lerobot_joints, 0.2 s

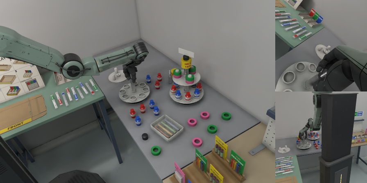R joints 20 39 52 37 -96 -97, 673 -92 138, 0 0 -100, 18 98 0, 26, tips 20 34 149, 31 79 150, 8 79 150, -13 48 79. Torso joints 797. Base. Camera 42 -989 893, 46 63 -62, 73 -67 -14
{"j1.pos": 20.2, "j2.pos": 39.1, "j3.pos": 51.7, "j4.pos": 36.7, "j5.pos": -96.5, "j6.pos": -97.4, "grip.pos": 23, "thumb_x.pos": 19.9, "thumb_y.pos": 33.6, "thumb_z.pos": 148.8, "index_x.pos": 30.5, "index_y.pos": 78.7, "index_z.pos": 150.5, "middle_x.pos": 8.3, "middle_y.pos": 78.5, "middle_z.pos": 149.8, "ring_x.pos": -13.3, "ring_y.pos": 48.5, "ring_z.pos": 79.3, "t1.pos": 796.9, "forward.pos": 0.0, "left.pos": 0.0, "turn_left.pos": 0.0}

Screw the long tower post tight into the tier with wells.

{"j1.pos": 19.2, "j2.pos": 45.4, "j3.pos": 39.9, "j4.pos": 34.7, "j5.pos": -98.7, "j6.pos": -109.2, "grip.pos": 23, "thumb_x.pos": 19.8, "thumb_y.pos": 33.8, "thumb_z.pos": 148.8, "index_x.pos": 30.5, "index_y.pos": 78.6, "index_z.pos": 150.5, "middle_x.pos": 7.8, "middle_y.pos": 78.5, "middle_z.pos": 149.8, "ring_x.pos": -13.3, "ring_y.pos": 48.5, "ring_z.pos": 78.8, "t1.pos": 796.9, "forward.pos": 0.1, "left.pos": 0.0, "turn_left.pos": 0.0}
